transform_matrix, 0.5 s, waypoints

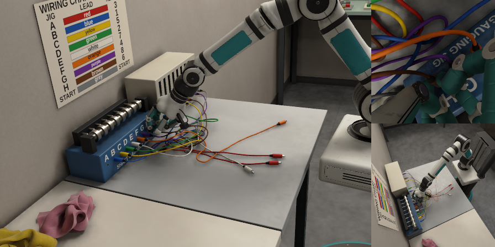R 703 249 52, 56 20 -81, 82 5 58, 17, tips 0 28 100, 26 -8 108, 12 3 139, -10 0 138, -26 -9 108. Camera -69 1227 666, 50 -75 -43, -85 -52 -8
matrix: -0.152 0.815 0.559 0.703 0.979 0.048 0.196 0.249 0.133 0.577 -0.806 0.052; gripper: 0.017; thumb: 0.000 0.028 0.100; index: 0.026 -0.008 0.108; middle: 0.012 0.003 0.139; ring: -0.010 0.000 0.138; little: -0.026 -0.009 0.108

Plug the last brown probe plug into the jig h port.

matrix: -0.153 0.769 0.621 0.713 0.987 0.154 0.053 0.250 -0.055 0.621 -0.782 0.053; gripper: 0.003; middle: -0.007 0.003 0.132; ring: 0.007 0.002 0.132; little: -0.026 -0.009 0.109
